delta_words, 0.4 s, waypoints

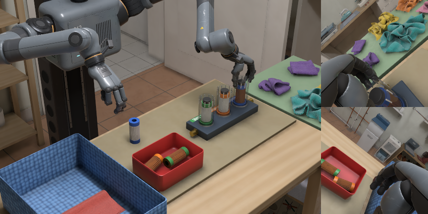R -157 912 1441, 0 100 0, 65 0 -76, 48, tips 17 14 123, 26 79 125, 6 79 125, -13 40 67. L 303 1011 1758, 0 100 0, -79 0 -62, 49, tips 16 -12 124, 26 -78 125, 6 -78 125, -14 -43 57. Base. Camera 1990, 0 54 84, 100 1 0

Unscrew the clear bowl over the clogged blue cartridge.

R right 0 close 1t500500500i500501500m500500500r500500499 L right 1 up 4 away 1 ccw 31 close 15t504460489i498522495m500521493r500500500 B500500500
